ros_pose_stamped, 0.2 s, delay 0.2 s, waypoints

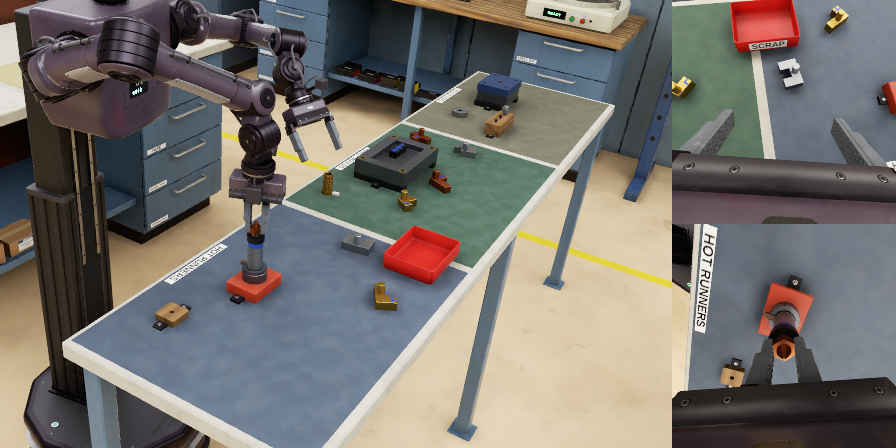R 471 -113 158, -1 0 -100, 97 23 0, 22. L 479 234 199, 57 -24 -79, -40 -92 0, 110. Base. Camera 1049 -1357 964, -27 83 -50, 93 35 8
right_pose: {position: {x: 0.4712, y: -0.1128, z: 0.1581}, orientation: {x: -0.619, y: -0.785, z: 0.001, w: 0.003}}
right_gripper: {position: 0.0223}
left_pose: {position: {x: 0.4787, y: 0.2339, z: 0.1989}, orientation: {x: 0.925, y: -0.192, z: 0.320, w: 0.064}}
left_gripper: {position: 0.1100}
base: {forward: 0.0000, left: 0.0000, turn_left: 0.000}

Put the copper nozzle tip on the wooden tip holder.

right_pose: {position: {x: 0.4703, y: -0.1126, z: 0.1616}, orientation: {x: -0.469, y: -0.883, z: 0.002, w: 0.003}}
right_gripper: {position: 0.0003}
left_pose: {position: {x: 0.4777, y: 0.2336, z: 0.1993}, orientation: {x: 0.926, y: -0.192, z: 0.317, w: 0.066}}
base: {forward: -0.0005, left: 0.0006, turn_left: 0.000}
